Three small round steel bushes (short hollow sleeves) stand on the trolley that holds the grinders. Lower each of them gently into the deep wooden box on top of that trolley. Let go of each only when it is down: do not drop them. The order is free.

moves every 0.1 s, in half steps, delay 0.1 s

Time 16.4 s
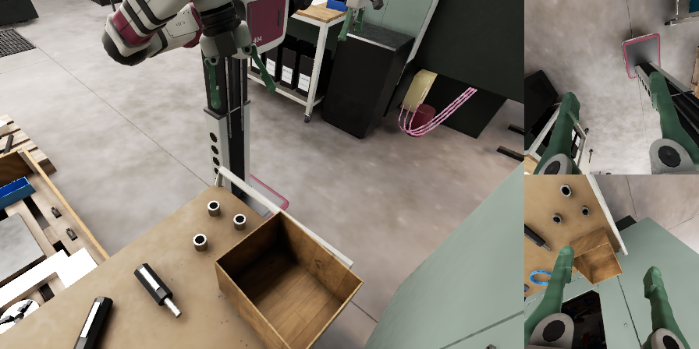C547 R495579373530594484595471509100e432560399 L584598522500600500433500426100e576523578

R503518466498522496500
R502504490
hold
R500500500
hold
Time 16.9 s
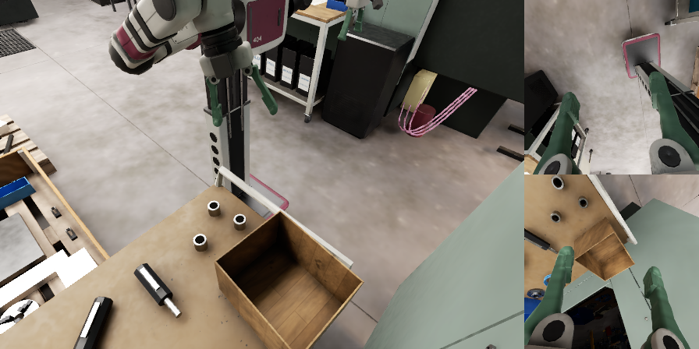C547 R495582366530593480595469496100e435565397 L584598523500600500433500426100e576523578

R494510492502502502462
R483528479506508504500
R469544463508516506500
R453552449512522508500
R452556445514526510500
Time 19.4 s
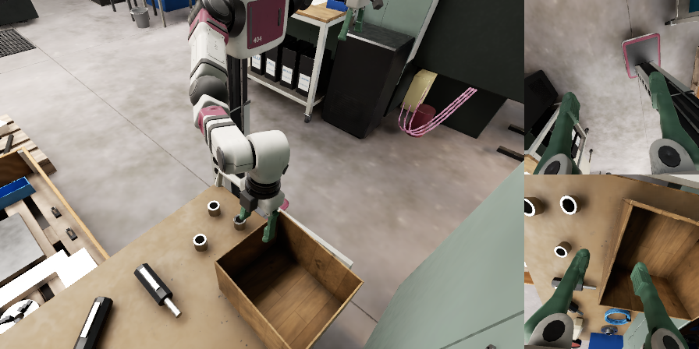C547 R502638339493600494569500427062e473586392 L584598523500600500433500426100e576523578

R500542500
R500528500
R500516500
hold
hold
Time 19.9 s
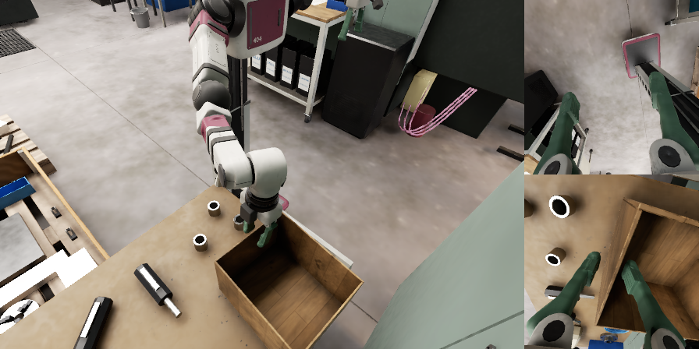C547 R502647339493600494569500427030e474589393 L584598523500600500433500426100e576523578

R500498500500500500470
hold
hold
hold
hold
hold
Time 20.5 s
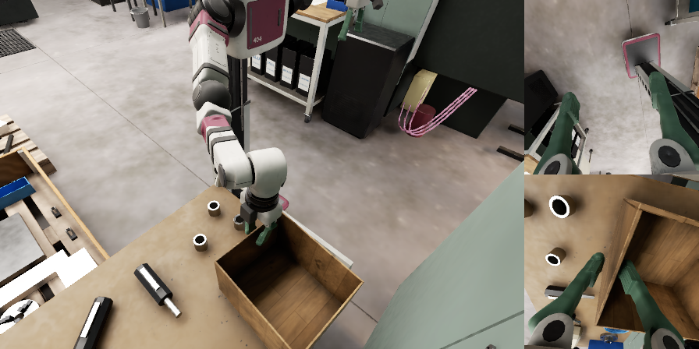C547 R502647338493600494569500427019e474589393 L584598523500600500433500426100e576523578

R500500500
hold
hold
hold
hold
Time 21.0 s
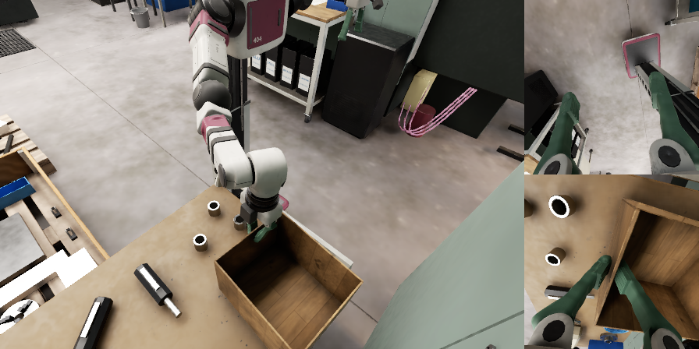C547 R502647338493600494569500427003e475589393 L584598523500600500433500426100e576523578

hold
R498500506
R494500512
R487500520
R483500526
R481500531
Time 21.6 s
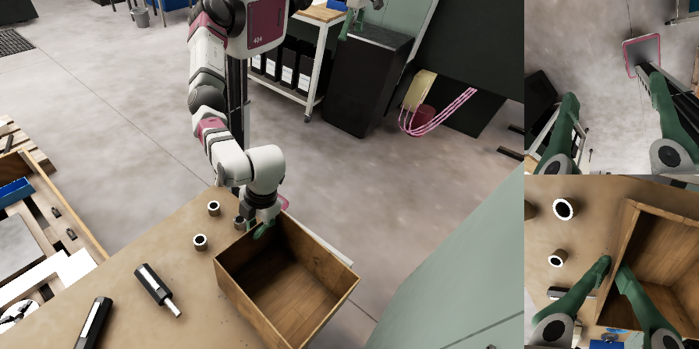C547 R501647341493600493569500427004e469594394 L584598522500600500433500426100e576523578

R481500531
R485500526
R489500518
hold
hold
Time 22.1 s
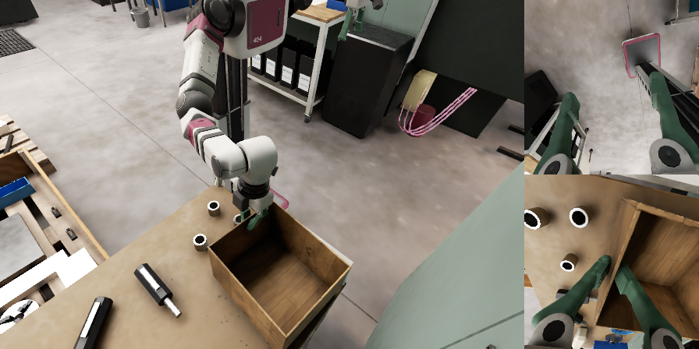C547 R497647347493600494569500427003e463598396 L584598522500600500433500426100e576523578

hold
R500498502500500500524
hold
hold
hold
hold
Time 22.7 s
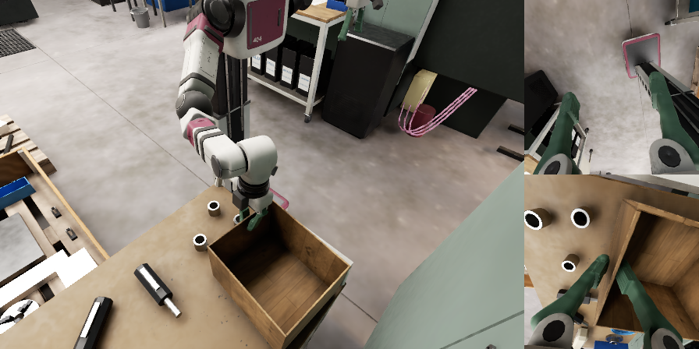C547 R497647347493600494569500427014e463598396 L584598523500600500433500426100e576523578

R500500500
hold
hold
hold
hold
R500474500500500500532
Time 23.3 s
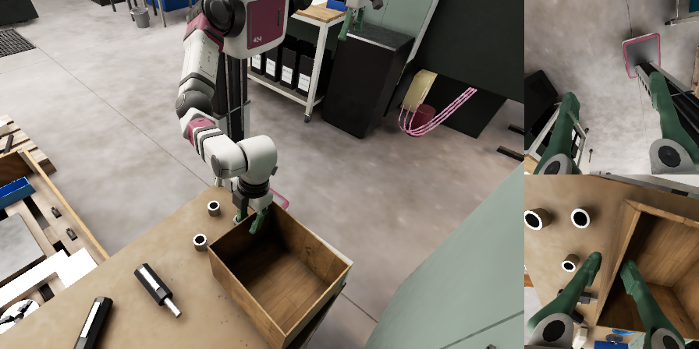C547 R497647347493600494569500427030e463598396 L584598523500600500433500426100e576523578

R498448500
R494436508506502494500
R485438518512504486500
R471452533519504481500
R457470549521506477500
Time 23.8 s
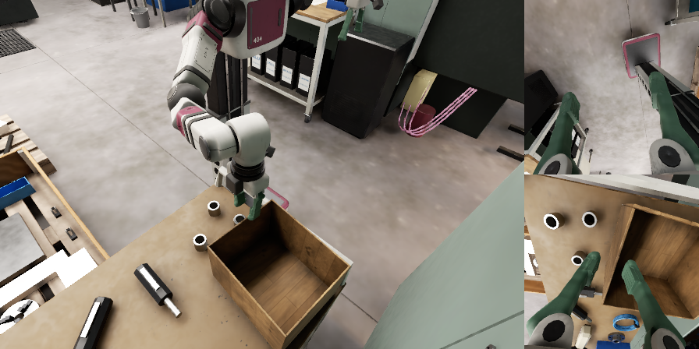C547 R495633349500600499567500426038e459592394 L584598523500600500433500426100e576523578

R452482555523508475500
R452488557523508475500
R452494557523506475500
R452498557523506475500
R452498557521506475500
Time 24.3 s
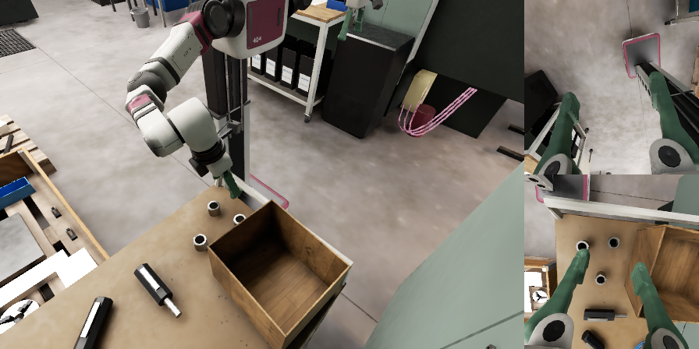C547 R482629364524595518562500422062e436588399 L584598523500600500433500426100e576523578

R452498555519506477500
R459498547515506482500
R467496537510504488500
R483498522506502492500
hold
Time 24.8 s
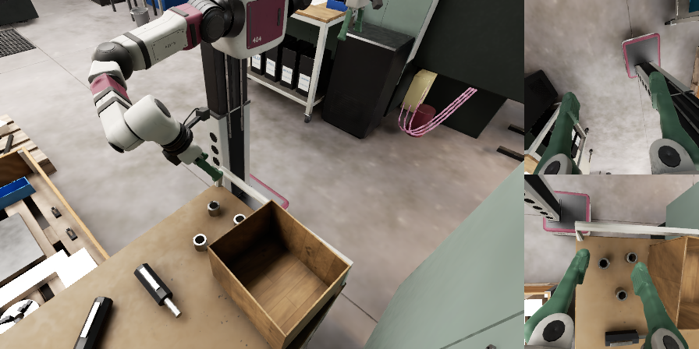C547 R472628377540587528559500419062e416577409 L584598523500600500433500426100e576523578

hold
R500500498
hold
R498500502
R500508502e502510500 L498506502e500506500
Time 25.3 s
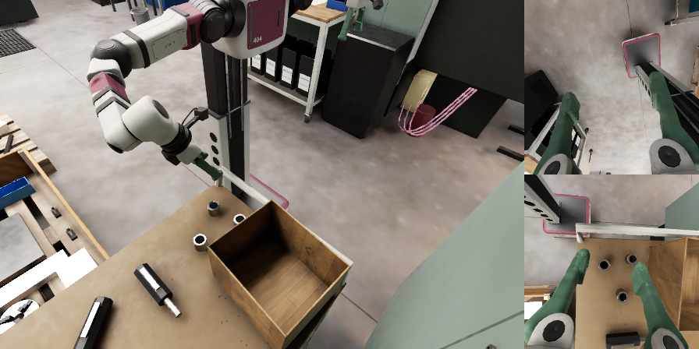C547 R472628377541587529558500419062e415576410 L584598523500600500433500426100e576523578

R500520500e502522498 L500520500e500520500
R500534500e500536500 L502536500e500536500
R500544498e500546500 L502546498e500542498
R502554498e502554500 L500554498e502542496
R500552500e502552500 L498550500e502542498
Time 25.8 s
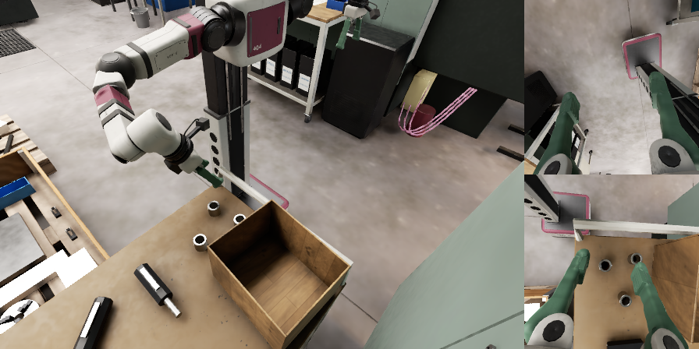C547 R472637377541587529558500419062e416583410 L584607523500600500433500426100e576530578

R500542502e500544500 L500542500e500540500
R500538502e500540500 L500538502e500542502
R500540500e500542500 L500540502e500540500
R500538500e500540500 L500540500e500538500
R500538500e500538500 L500538500e500540500
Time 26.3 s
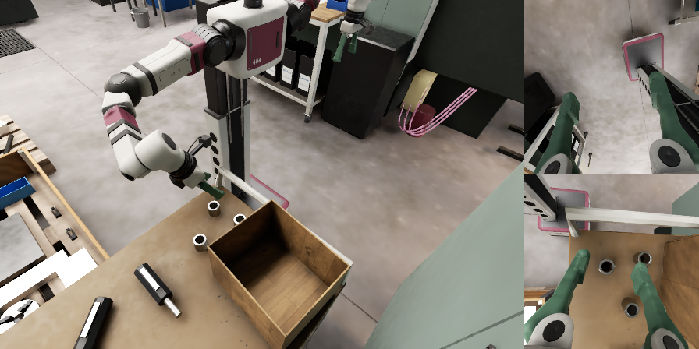C547 R472649377541587529558500419062e416596410 L584619523500600500433500426100e576541578

R500538500e500538500 L500538500e500540502
R500536500e500538500 L500536500e500540500
R500530500e500532500 L500532500e498540502
R500520500e500522500 L500520500e496534504
hold
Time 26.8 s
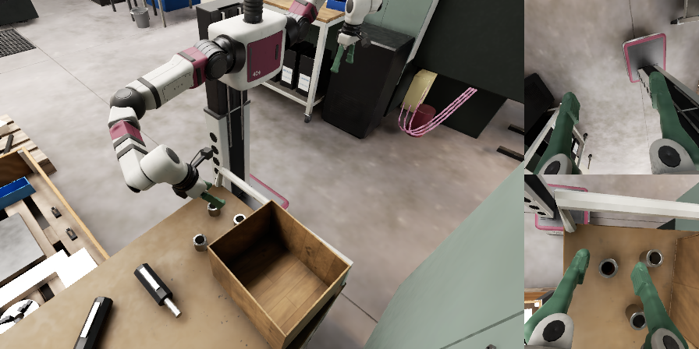C547 R472658377541587529558500419062e416606410 L584629523500600500433500426100e576552578

hold
hold
hold
hold
R500522502
R502542502
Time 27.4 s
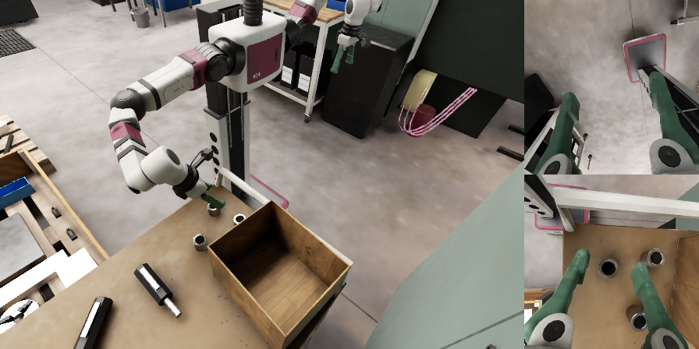C547 R472659377541587529558500419062e416607410 L584629523500600500433500426100e576554578

R502550500
R500550500
R500542500
R500528500
R500514502
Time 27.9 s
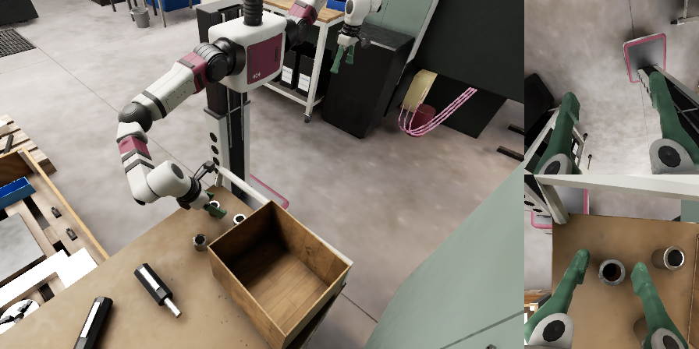C547 R472671377541586529558500419062e417618411 L584629522500600500433500426100e576554578

hold
hold
R500500500500500500460
R500500500500500500460
R500500500500500500460
hold
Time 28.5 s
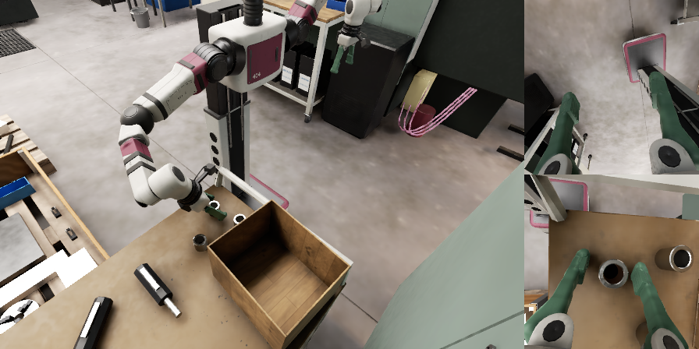C547 R472673377541587529558500419062e417620411 L584629523500600500433500426100e576554578

R500500500500500500460
R500500500500500500460
R500500500500500500460
hold
hold
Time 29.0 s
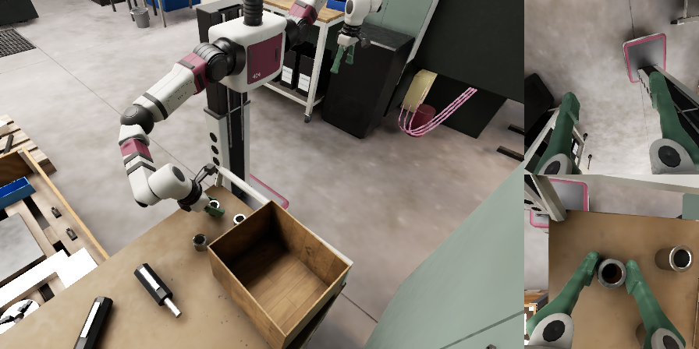C547 R472673377541587529558500419035e417620411 L584629523500600500433500426100e576554578

hold
hold
hold
R500470500
R500436498
R500414488500502502500
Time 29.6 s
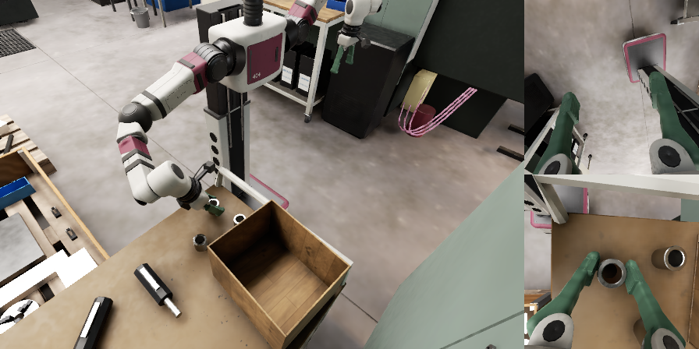C547 R472666377541587529558500419035e416614410 L584629522500600500433500426100e576554578

R501402472500506500500
R501404454500518500500
R504416442500532500500
R506432436500538500500
R508442434500538500500 L500500500
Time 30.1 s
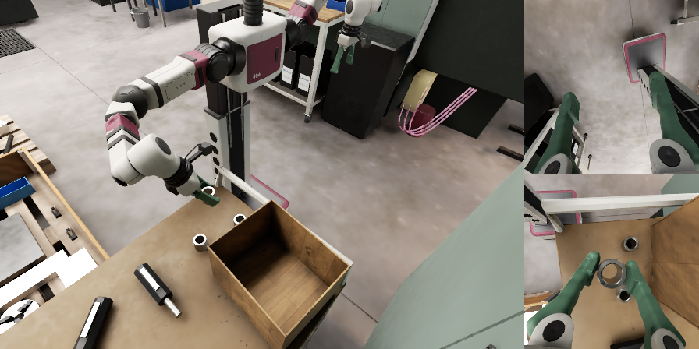C547 R472643364545587520540500408035e420602406 L584629523500600500433500426100e576554578

R512450436500538500500
R518458438498538500500
R524464439498538500500
R528468441500538500500
R534472443500538502500
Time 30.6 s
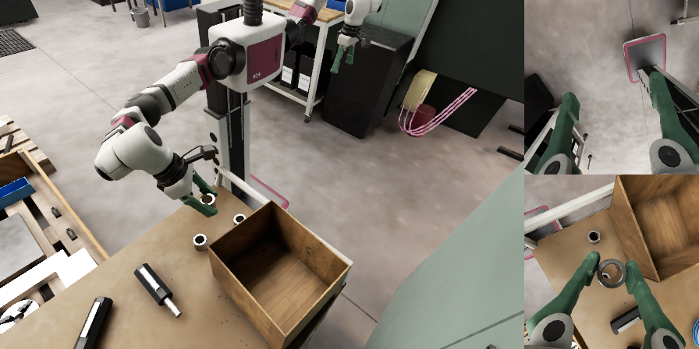C547 R477632349550587505509500400035e429603400 L584629523500600500433500426100e576554578

R540476445498538502500
R546480447498538500500
R549484453498538500500
R555488458498538500500
R561490462498538500500
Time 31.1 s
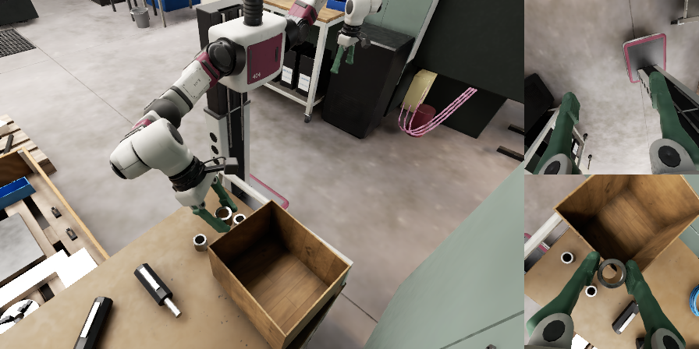C547 R488626335548587487473501404035e443602393 L584629523500600500433500426100e576554578

R565494466498538500500
R567498470498538500500
R573502474498538500500
R577506478498538500500
R581514478498538500500
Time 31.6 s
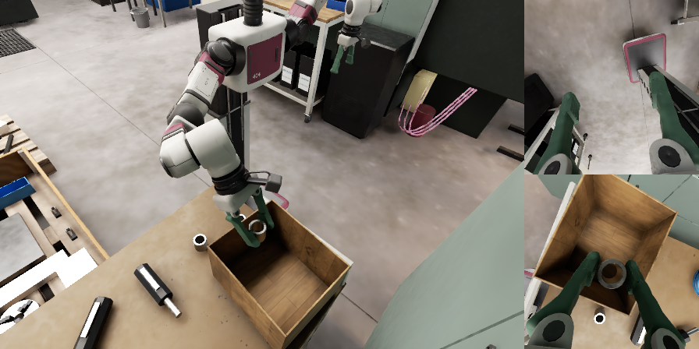C547 R509626326539587470438501422035e461603390 L584629523500600500433500426100e576554578

R581520478498534500500
R569526480498528500500
R549526481498520500500
R524516489498510500500
R506506496
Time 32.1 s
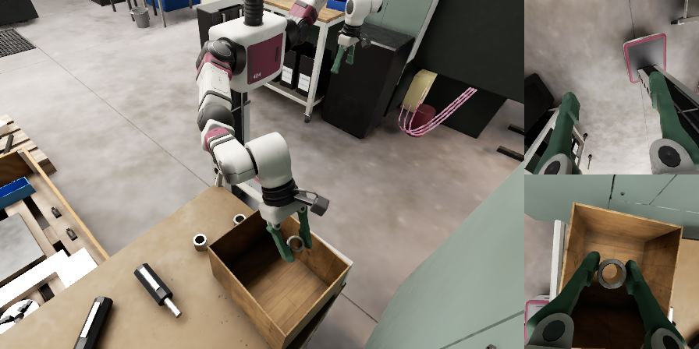C547 R524632321531587461422500438035e476602390 L584629523500600500433500426100e576554578

hold
hold
R500498502500500500500
hold
R500512500
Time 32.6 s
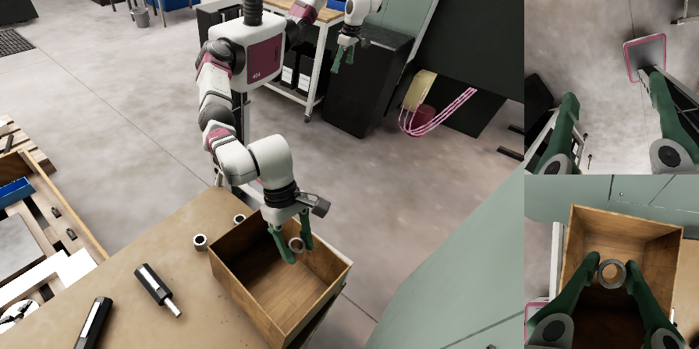C547 R524632320531587461421500438035e477602390 L584629522500600500433500426100e576554578

R500536500
R500560500
R500576500
R500584500
R500586500
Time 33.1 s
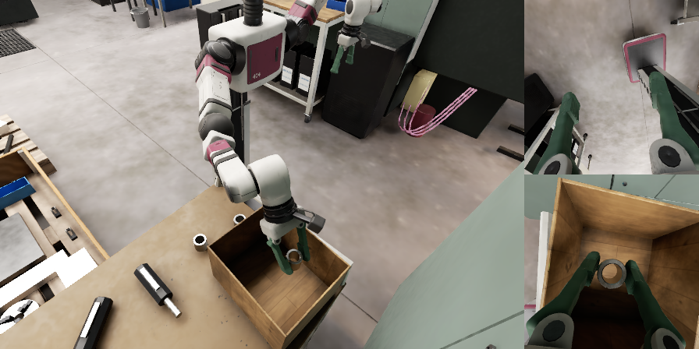C547 R524649320531587461421500438035e475612391 L584629522500600500433500426100e576554578

R498580502
R500570502
R500556500
R500544502
R500530502
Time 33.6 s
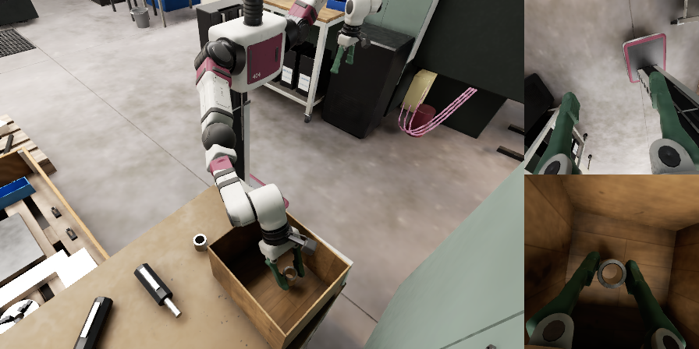C547 R524667320531587461421500438035e476618393 L584629523500600500433500426100e576554578

R498522502
R498516500
R500512500
R502508500
R500506502
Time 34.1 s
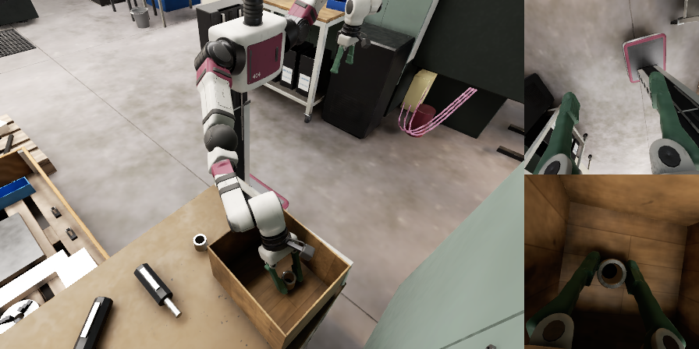C547 R524672320531586460421500438035e478620394 L584629523500600500433500426100e576554578

hold
hold
R500500498500500500500
hold
hold
hold
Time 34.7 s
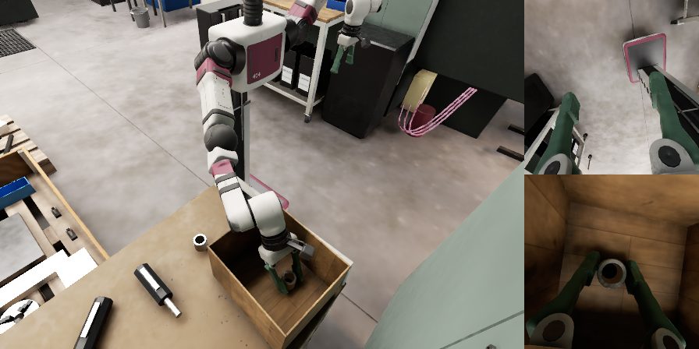C547 R524672320531586460421500438035e477620394 L584629523500600500433500426100e576554578

hold
R500502500500500500515
hold
hold
hold
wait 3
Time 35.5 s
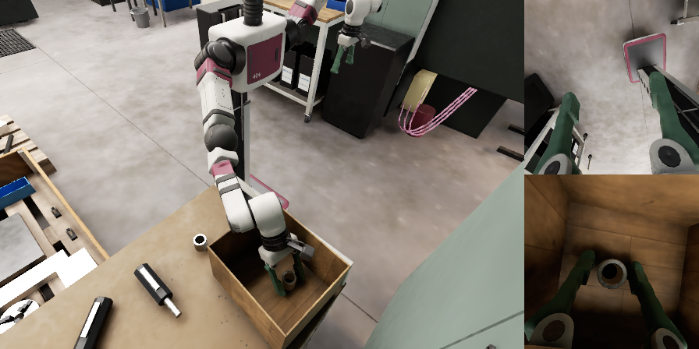C547 R525672320531586460421500438050e478620394 L584629523500600500433500426100e576554578

hold
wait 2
R500472500
R500442500
R500418502502498500500
R498404506502494502512
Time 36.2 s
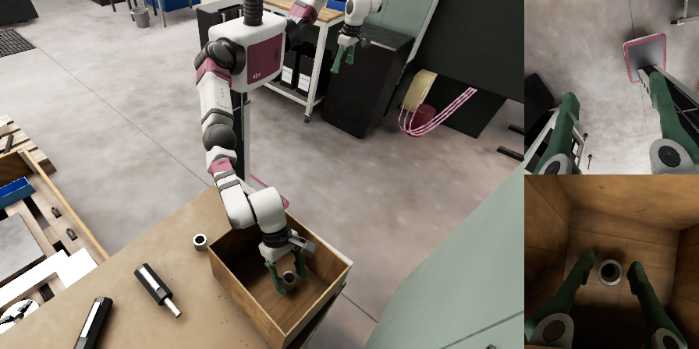C547 R525666320531586460421500438050e476619393 L584629522500600500433500426100e576554578

R489402518504486504500
R477408531506478504500
R467418545506472504500
R456428557508470506500
R450440565508468508500
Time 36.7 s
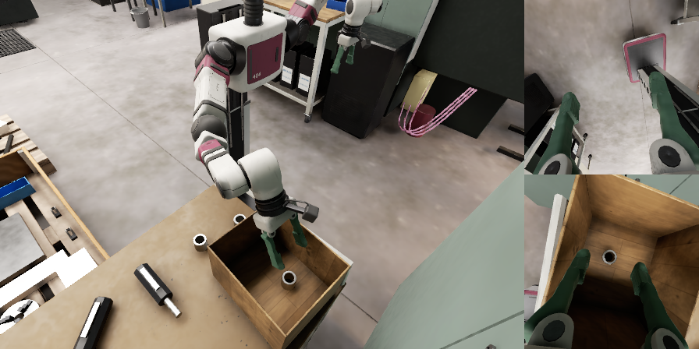C547 R519639328534589469434500425062e466610390 L584629523500600500433500426100e576554578

R448448571508466508500
R446460574508464510500
R442472578508464510500
R440486580506464510500
R438500580506466510500
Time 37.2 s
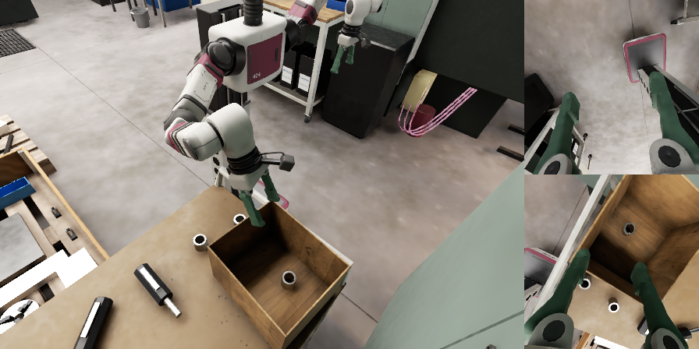C547 R506628346534593483458499409062e452608391 L584629523500600500433500426100e576554578

R442524574506466510500
R450550565506468508500
R467574543506472508500
R483590522504474508500
R496596508504480504500
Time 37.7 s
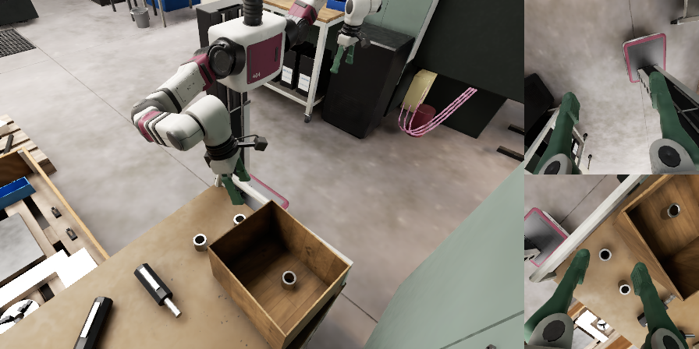C547 R492637364528596495486499401062e433607398 L584629523500600500433500426100e576554578

R500590502502488504500
R500574500
R500554502
R498528502
hold
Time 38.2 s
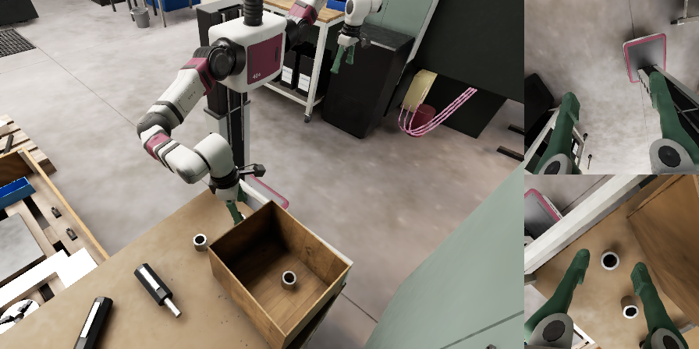C547 R492659365525597499497500400062e432619401 L584629523500600500433500426100e576554578

hold
hold
R500520500
R500542500
R500550500
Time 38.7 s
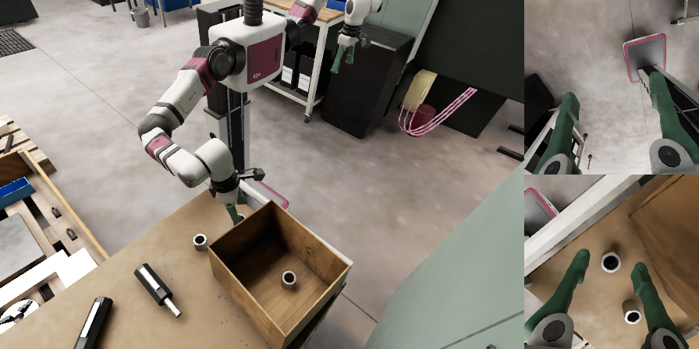C547 R491663365525597499496500400062e432620401 L584629523500600500433500426100e576554578

R500548500
R500540500
R500528500
R500514500
hold
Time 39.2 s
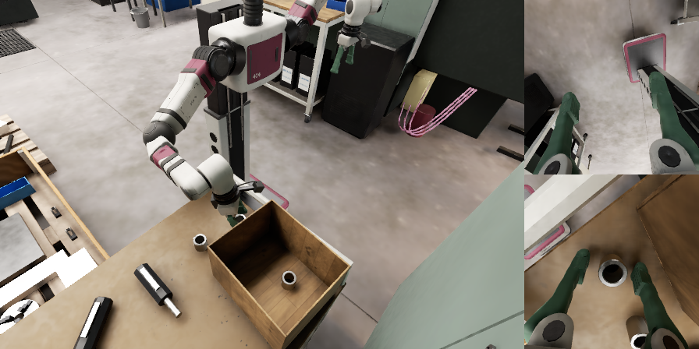C547 R491673365525597499496500400062e433627403 L584629523500600500433500426100e576554578

hold
R500498500500500500460
R500498500500500500460
R500500500500500500460
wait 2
R500500500500500500460
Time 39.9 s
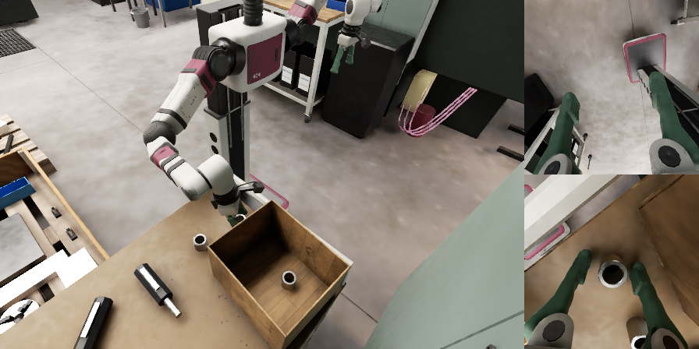C547 R491673365525597499496500400053e433628404 L584629523500600500433500426100e576554578

R500500500500500500460
R500500500500500500460
hold
hold
hold
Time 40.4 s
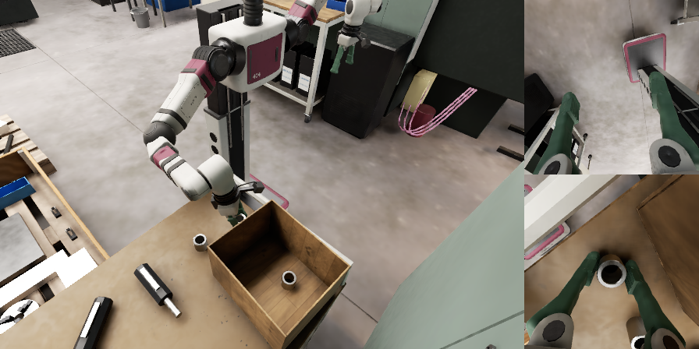C547 R491673364525597499496500400035e433628404 L584629523500600500433500426100e576554578

hold
R500470500500504500500
R500440500500508500500
R500416500500514500500
R502400500500522500500
R500394502500528500500
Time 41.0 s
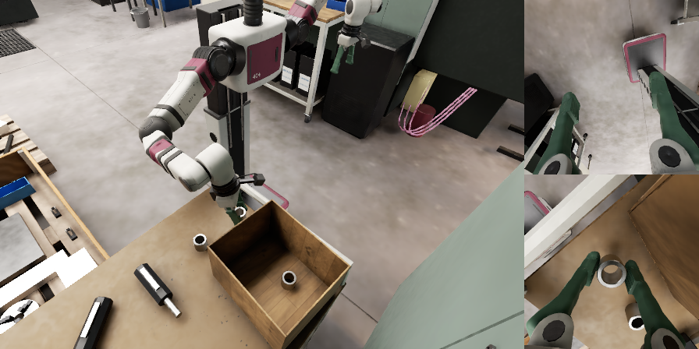C547 R491662364525597497490500401035e432621402 L584629522500600500433500426100e576554578

R502396500500532500500
R508400486502532500500
R519406473500534500500
R537428451500536500500
R552450433500534500500
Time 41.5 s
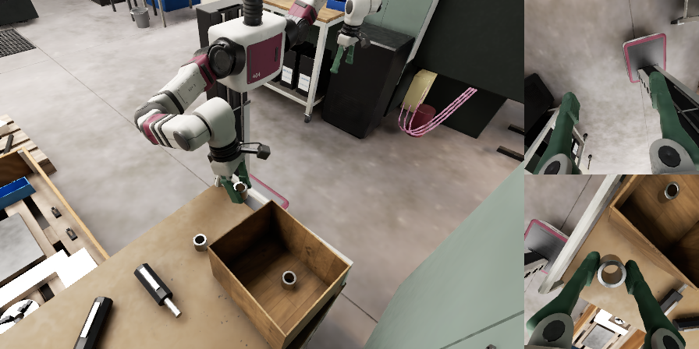C547 R494632360523597489458500409035e442607394 L584629523500600500433500426100e576554578

R562478424498534500500
R564500420496532500500
R562514420496530500500
R556520426496526500500
R546520439496518500500
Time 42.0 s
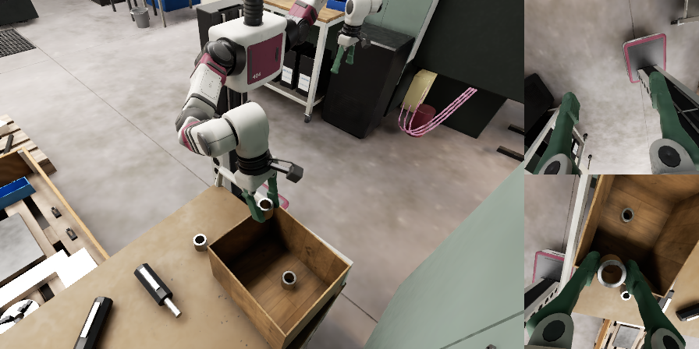C547 R511630339519597484433501426035e470603390 L584629523500600500433500426100e576554578

R535518453496512500500
R519512475
R504504492
hold
hold
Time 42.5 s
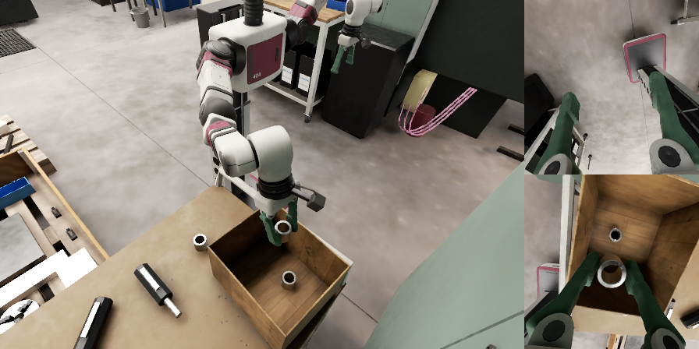C547 R517633331518597481427500432035e477598390 L584629523500600500433500426100e576554578

hold
hold
R500524500
R500550500
R500570500
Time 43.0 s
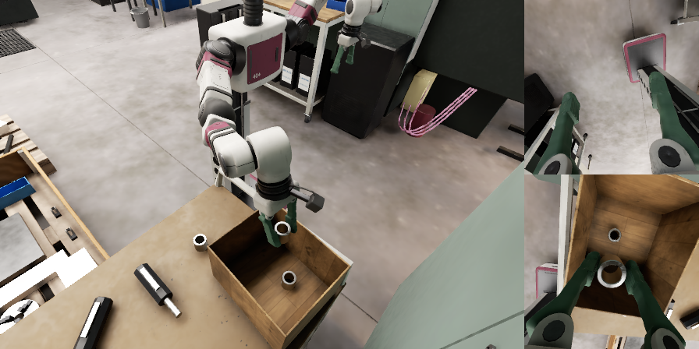C547 R517635331518596481427500431035e477600390 L584629523500600500433500426100e576554578

R500580500
R500588500
R500586500500500500500
R500576502
R500564502
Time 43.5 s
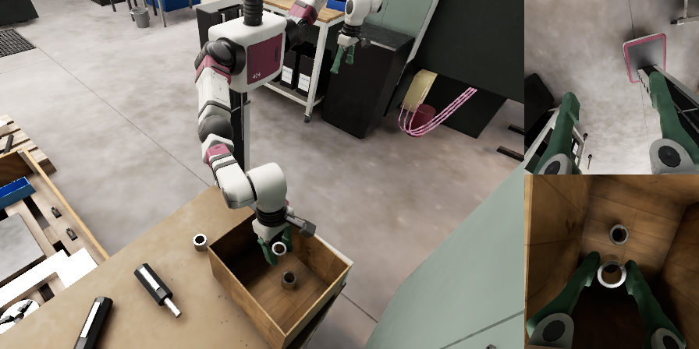C547 R517657331518597481427500431035e475612391 L584629522500600500433500426100e576554578

R500550500
R500536500
R500524500
R498520502
R498516502
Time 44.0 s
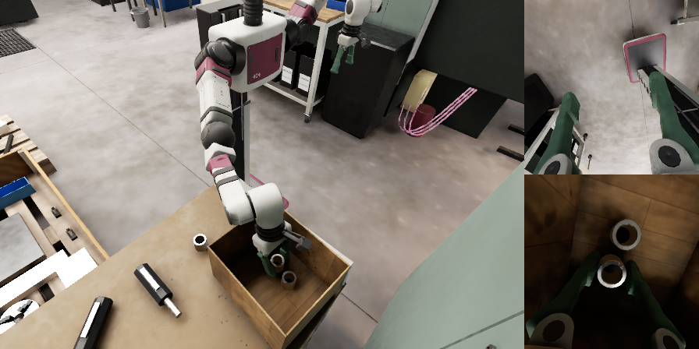C547 R517670331518597481427500431035e476617393 L584629522500600500433500426100e576554578

R500510502
R500504500
hold
hold
hold
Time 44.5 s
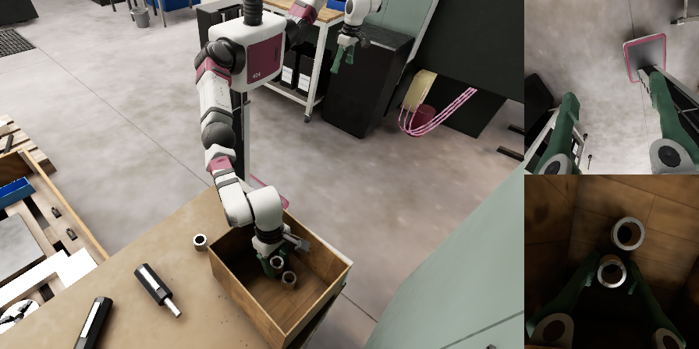C547 R517672331518596481427500431035e476618393 L584629523500600500433500426100e576554578

R500500498
hold
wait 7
R500500500500500500515
hold
hold
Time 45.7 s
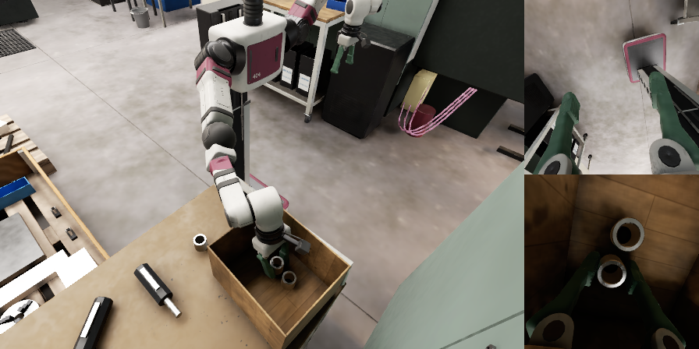C547 R517672331518597481427500431035e476618393 L584629523500600500433500426100e576554578

hold
hold
hold
hold
hold
R500472500
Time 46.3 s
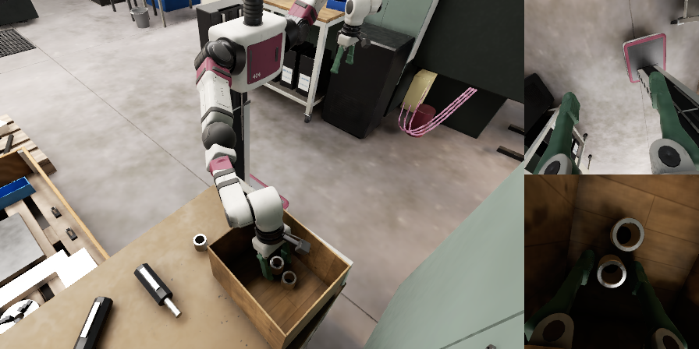C547 R517672331518597481427500431050e476618393 L584629523500600500433500426100e576554578

R500444500
R500420500
R500406502500500500512
R498400502500502500500
R490402504500508498500
